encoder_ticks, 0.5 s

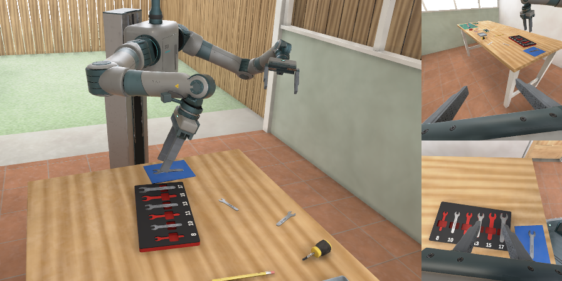R joints 103 81 -98 81 77 -115 -34, 411 -750 140, -36 -21 -91, -49 87 0, 60. L joints 59 29 -40 98 -89 73 -21, 662 12 188, 13 -83 -53, -97 -22 10, 128. Torso joints 618. Camera 820 -1690 692, -25 87 -42, 96 29 4
3216,2972,931,2966,2929,734,1663,60,2715,2373,1596,3167,1031,2874,1813,128,618

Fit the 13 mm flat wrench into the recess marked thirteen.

3328,2970,814,2970,2952,735,1669,60,2714,2373,1596,3167,1031,2874,1813,128,618
